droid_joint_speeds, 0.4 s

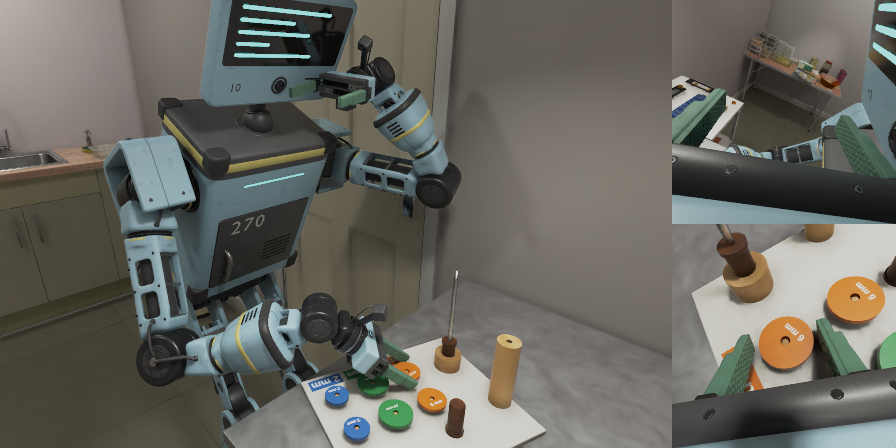R joints 50 14 -39 104 -149 60 -3, 547 5 31, 54 59 -60, 74 -67 0, 63. L joints 103 19 -18 135 -93 75 38, 303 11 533, 15 -98 -14, -98 -17 13, 110. Torso joints 415. Base. Camera 915 -541 580, -67 65 -35, 70 71 -1

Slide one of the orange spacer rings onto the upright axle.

[0.00, 0.00, 0.00, 0.00, 0.00, 0.00, 0.00, 0.60, 0.00, 0.00, 0.00, 0.00, 0.00, 0.00, 0.00, 0.00, 0.000, 0.000, 0.000, 0.000]
